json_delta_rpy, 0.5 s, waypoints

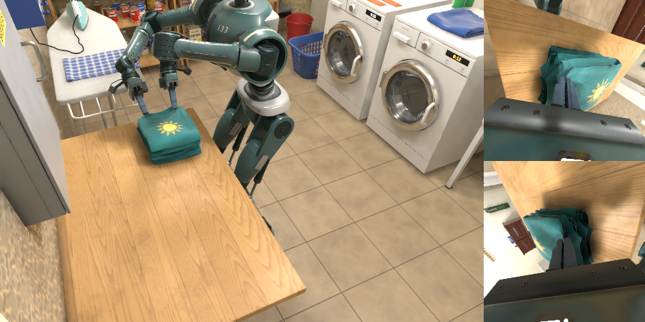R 426 -40 87, -9 78 -61, -1 -62 -79, 2. L 308 -29 87, 10 60 -80, 1 80 60, 2. Base. Camera 571 1220 928, -30 -67 -68, -91 41 0

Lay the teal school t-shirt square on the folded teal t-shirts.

{"right": {"position": {"x": 0.2, "y": 1.6, "z": 1.6}, "rotation": {"roll": 0.2, "pitch": -0.1, "yaw": 0.0}, "grip": 0.13}, "left": {"position": {"x": -0.3, "y": 2.9, "z": 2.1}, "rotation": {"roll": -0.2, "pitch": 0.1, "yaw": 0.0}, "grip": 0.12}, "base": {"forward": 0.0, "left": 0.1, "turn_left": 0.0}}
